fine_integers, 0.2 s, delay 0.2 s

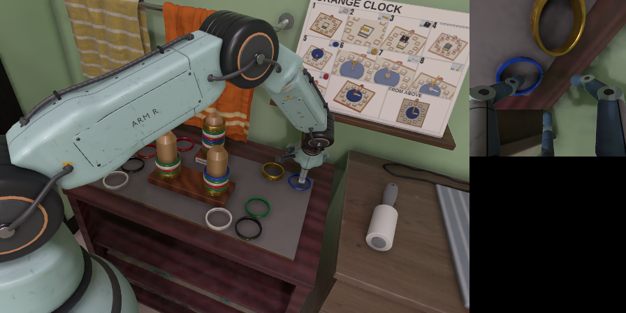R 617 -327 816, 50 5 -86, 86 9 50, 84, tips 0 -50 147, 43 25 147, -44 25 147. Base. Camera -165 -337 1411, 75 24 -62, 36 -93 8
61701,-32743,81631,18347,20312,5462,8429,0,-5031,14663,4331,2471,14663,-4367,2490,14683,0,0,0

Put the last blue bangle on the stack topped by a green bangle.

59031,-32946,80876,18636,20642,4985,8481,0,-5025,14661,4356,2492,14664,-4423,2547,14680,3,0,0
